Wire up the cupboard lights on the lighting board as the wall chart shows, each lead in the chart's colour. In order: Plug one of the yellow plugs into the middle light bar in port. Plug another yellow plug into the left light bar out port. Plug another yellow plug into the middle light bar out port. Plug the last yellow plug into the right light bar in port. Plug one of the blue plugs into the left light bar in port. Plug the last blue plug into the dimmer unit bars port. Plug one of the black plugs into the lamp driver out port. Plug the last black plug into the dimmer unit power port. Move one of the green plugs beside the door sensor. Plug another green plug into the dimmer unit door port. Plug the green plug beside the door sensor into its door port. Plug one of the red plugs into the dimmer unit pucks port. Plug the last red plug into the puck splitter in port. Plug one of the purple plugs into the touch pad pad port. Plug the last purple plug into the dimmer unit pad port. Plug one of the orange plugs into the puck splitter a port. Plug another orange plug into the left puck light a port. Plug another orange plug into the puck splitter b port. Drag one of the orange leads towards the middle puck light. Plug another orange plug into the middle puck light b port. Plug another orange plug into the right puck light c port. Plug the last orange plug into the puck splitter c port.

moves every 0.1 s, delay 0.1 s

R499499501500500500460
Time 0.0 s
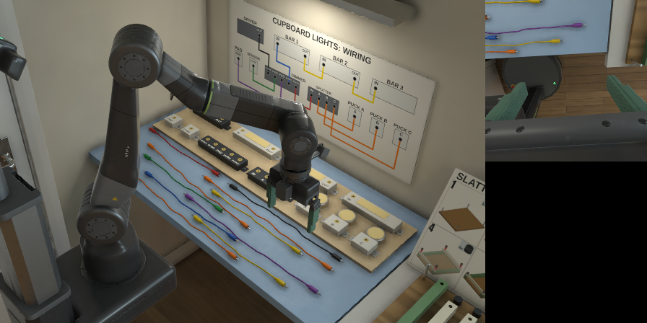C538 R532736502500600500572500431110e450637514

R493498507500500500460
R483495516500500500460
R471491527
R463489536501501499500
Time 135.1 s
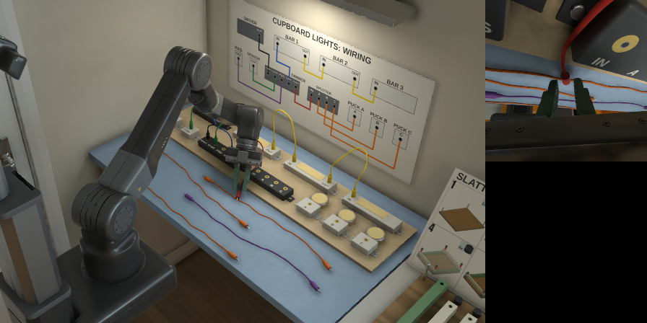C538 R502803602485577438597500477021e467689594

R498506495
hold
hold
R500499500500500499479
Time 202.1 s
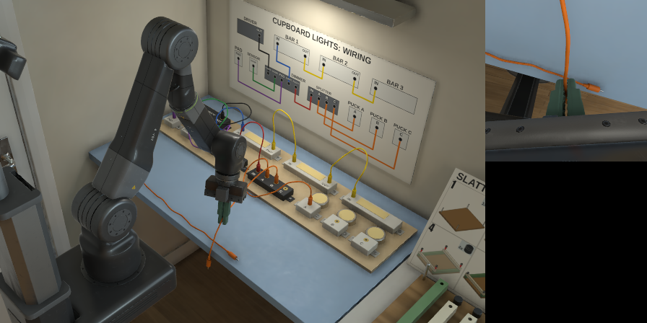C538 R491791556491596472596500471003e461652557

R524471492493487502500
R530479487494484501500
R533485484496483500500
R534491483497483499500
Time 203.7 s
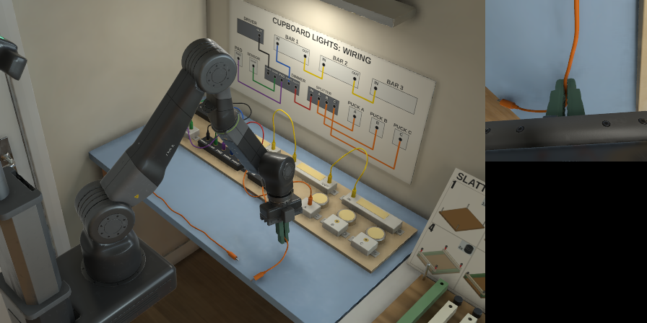C538 R534800545510598481587500550003e483661548

R494514508503499502500
R497507504
R498502501501500500500
hold
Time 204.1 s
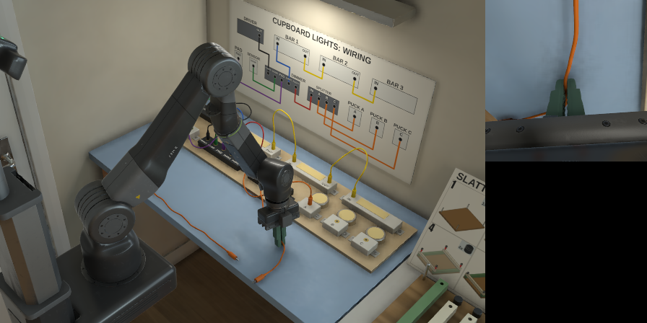C538 R532806548509598485586500551003e487665551

hold
hold
R505500501500505500500
R510500502500509500500
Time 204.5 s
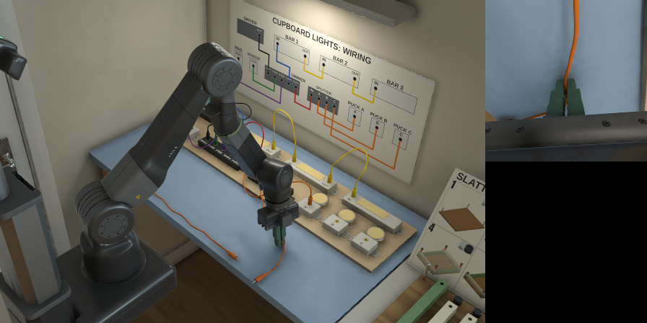C538 R532805548509599485587500550003e487665550

R514499502500512500500
R515499502500513500500
R516499503500514500500
R516499503500514500500
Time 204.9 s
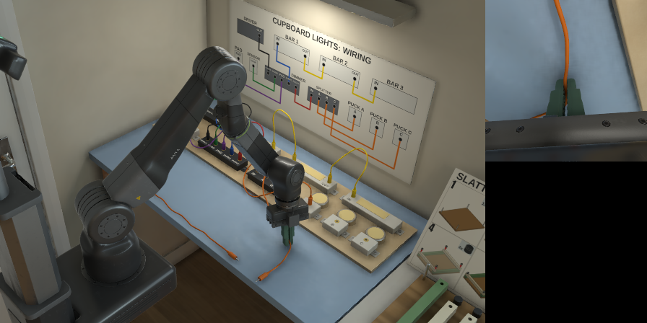C538 R539806549506599484594500533003e489668550

R514499503500512500500
R510500502500509500518
R505500501500506500500
hold
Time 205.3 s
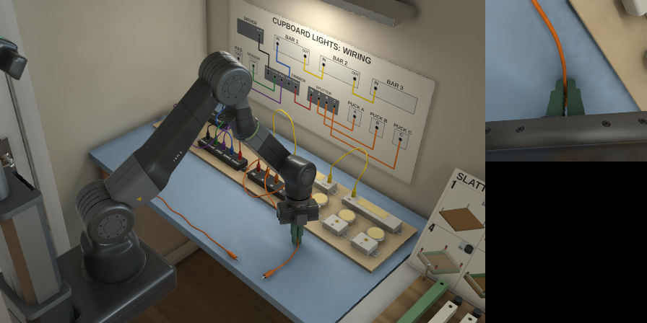C538 R544806550503599483598500517004e492671551

hold
R499496500
R499484500
R498472498498502500500
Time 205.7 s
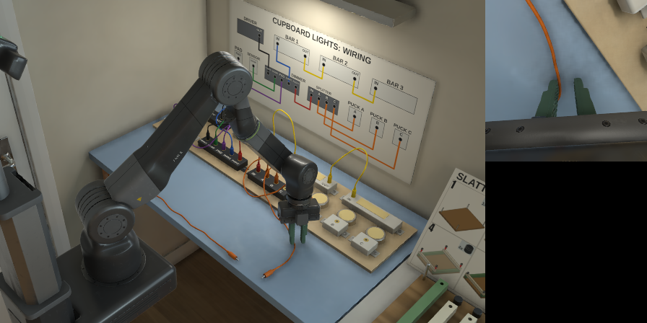C538 R545803550502599483599500516021e491669550

R496473492493508502500
R495482487489514504500
R494492485487516505500
R493496484487517505500
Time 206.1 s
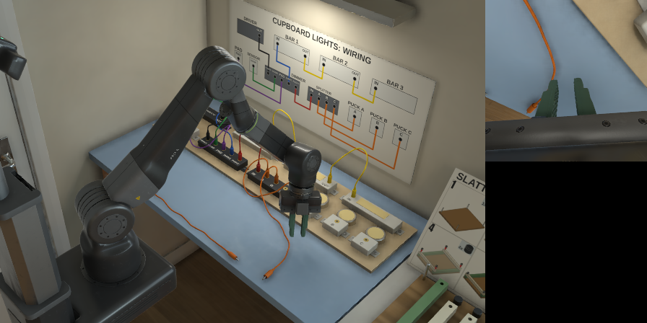C538 R543795546496596472600505502021e489667549

R493498485487517505500
R493498485486517506500
R492500485486517506500
R492500485487517505500
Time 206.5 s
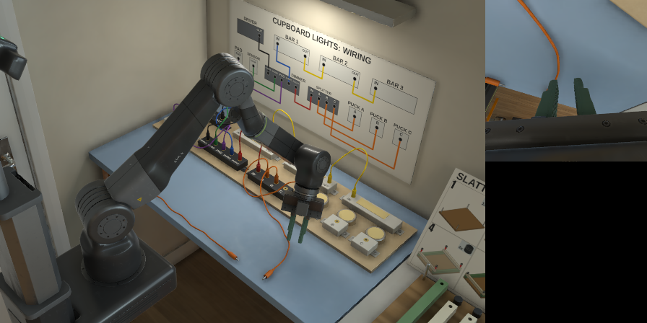C538 R541794540479588457596511475021e494672551

R492500486487517505500
R493501486486517505500
R493501486486517505500
R492500487487517505500
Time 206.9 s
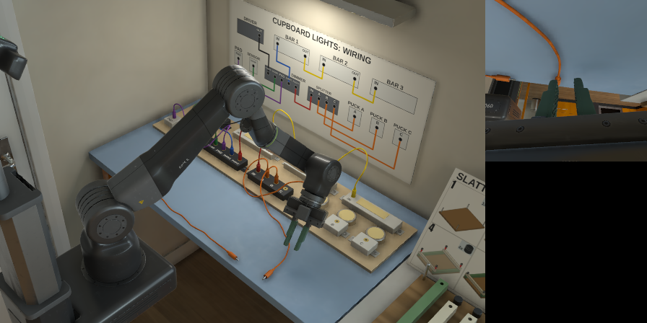C538 R538795534460576448585510449021e500680552

R492500488487517505500
R492500488487517506500
R493500489488515505500
R494500491490513504500
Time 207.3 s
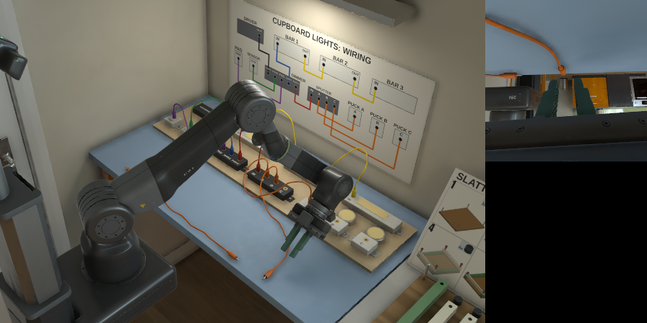C538 R535795528440560448567503426021e509691549

R496500494494508502500
hold
hold
hold
R499499500
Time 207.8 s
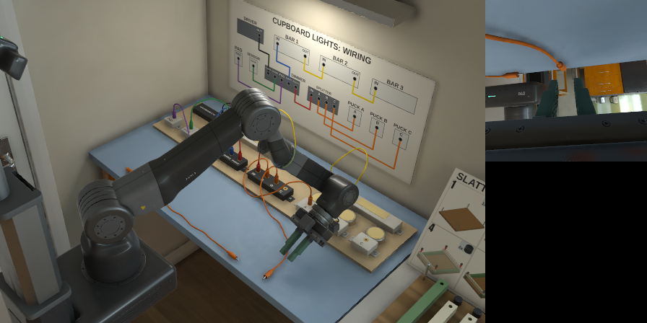C538 R534795526435556449562500421021e511694548

R497499500500499500500
R490502496500495500500
R482505492500490500500
R478508490500488500500
